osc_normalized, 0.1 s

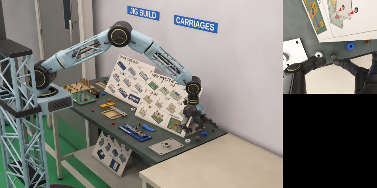R 655 -587 62, 10 1 -100, 94 -32 9, 18, tips 0 -22 157, 30 124 157, 0 19 160, -30 124 157. Base. Camera -753 -1840 1011, 59 72 -36, 77 -64 0

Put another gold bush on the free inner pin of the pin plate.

[0.074, -0.055, -0.007, -0.014, -0.009, 0.290, 0.75, 0.000, 0.000, 0.000, 0.000, 0.000, 0.000, 0.000, 0.000, 0.000, 0.000, 0.000, 0.000, 0.000, 0.000, 0.000]
